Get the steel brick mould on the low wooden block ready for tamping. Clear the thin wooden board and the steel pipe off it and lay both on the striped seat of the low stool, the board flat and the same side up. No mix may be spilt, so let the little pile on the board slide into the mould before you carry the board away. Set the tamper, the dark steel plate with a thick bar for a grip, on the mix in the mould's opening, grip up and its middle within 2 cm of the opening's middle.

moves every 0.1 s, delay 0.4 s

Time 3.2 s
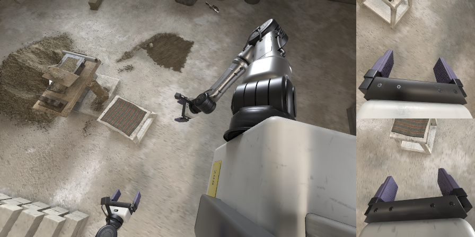C569 R498670324435575512513495599094e581592364 L440683224516566573598483495094e503656147 E426569

hold
B501500499
B505500498
B510500496
B515500494
B520500491
B525500489
B530501487
B534501485
B539501483
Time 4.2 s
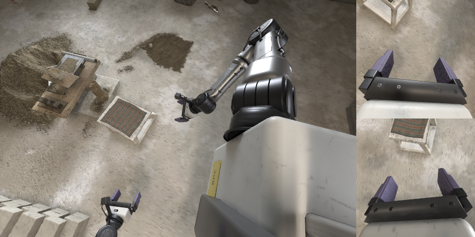C569 R498670324435575512513495599094e580592364 L440683224516566573598483495094e501656148 E426569

B544502481
B548503479
B552504477
B556505476
B559506475
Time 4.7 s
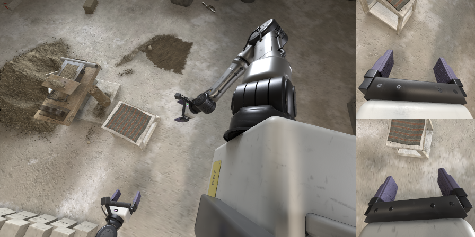C569 R498670324435575512513495599094e579591364 L440683224516566573598483495094e499656148 E426569

B563508473
B566509471
B569511470
B570513470
B572515469
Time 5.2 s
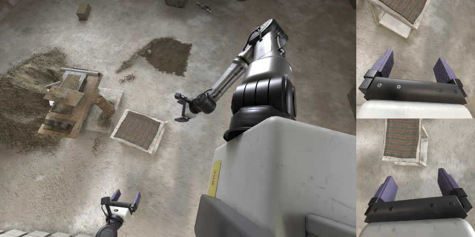C569 R498670324435575512513495599094e579592364 L440683224516566573598483495094e498656148 E426569

B574517469
B575519468
B575521467
B575523467
B575525467
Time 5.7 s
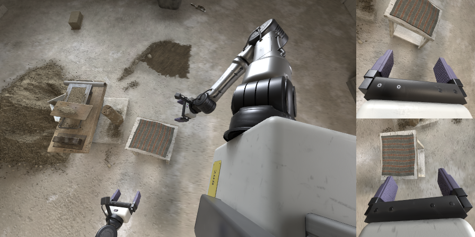C569 R498670324435575512513495599094e581592364 L440683224516566573598483495094e502656147 E426569

B575526467
B573527467
B571529468
B569531469
B567532469
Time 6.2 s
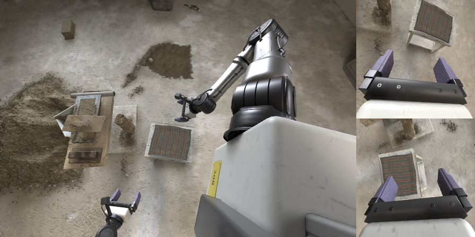C569 R498670324435575512513495599094e578592363 L440683224516566573598483495094e498656147 E426569

B564532470
B562531470
B558531472
B554532473
B551531475
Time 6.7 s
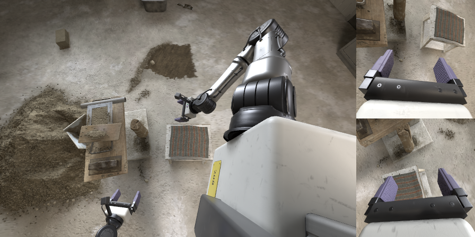C569 R498670324435575512513496599094e581592364 L440683224516566573598483495094e503656147 E426569

B548530476
B543529478
B539527479
B536524481
B532523483
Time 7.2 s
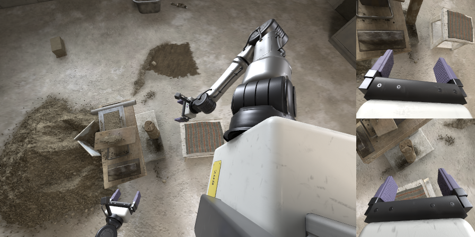C569 R498670324435575512513495599094e579592363 L440683224516566573598483495094e499656147 E426569

B527521485
B523518487
B519515489
B514511491
B507505494
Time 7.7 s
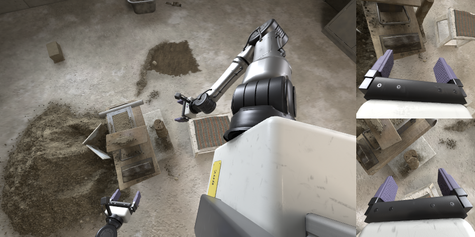C569 R498670325435575512513495599094e580592363 L440683224516566573598483495094e501656146 E426569

B502501496
hold
hold
hold
hold
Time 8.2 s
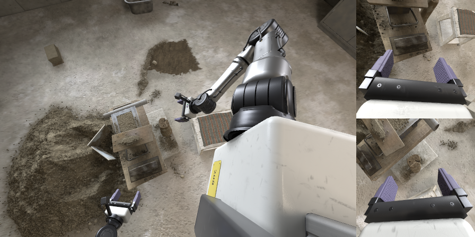C569 R498670324435575512513495599094e581592364 L440682224515566573598483495094e503656147 E426569

hold
hold
hold
hold
hold
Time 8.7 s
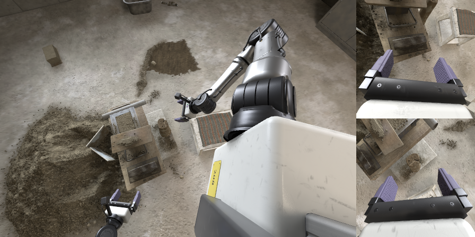C569 R498670324435575512513495599094e581592364 L440683224515566573598483495094e503656147 E426569

hold
hold
E504500
E521500
E549500
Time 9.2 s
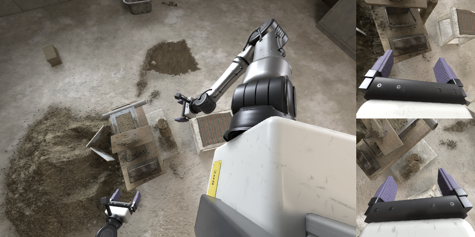C569 R498670324435575512513495599094e581592364 L440683224516566573598483495094e502656147 E426569

E583500
E614500
E639500
E655500
E661500
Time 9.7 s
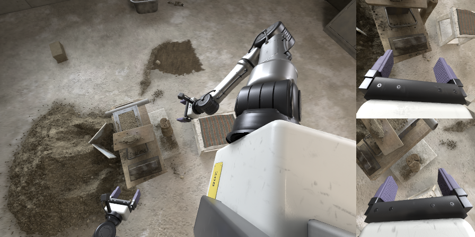C569 R508670324437575519524495597094e594592354 L440683230523566571597483484094e493656147 E433569

E656500
E641500
E616500
E583500
hold
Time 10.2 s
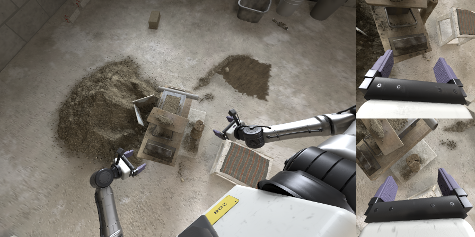C569 R566670294466575557583495556094e650592259 L452683271565566537561483423094e436656173 E475569

hold
hold
hold
hold
hold
